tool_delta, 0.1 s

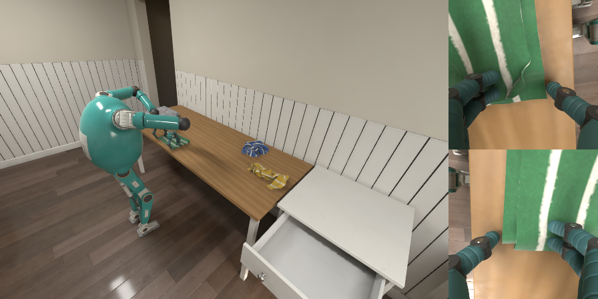R -392 843 1401, 6 100 7, 54 -9 83, 58, tips 0 -38 146, 12 37 147, -12 37 147. L -556 842 1563, 8 100 4, -86 9 -50, 56, tips 0 37 145, 12 -36 146, -12 -36 147. Base. Camera 1666, 2 52 85, 100 -5 0

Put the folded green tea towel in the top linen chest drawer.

R500500501500500500499i500500500m500500500 L500500500500500500501t500500500m500500500 B500500500
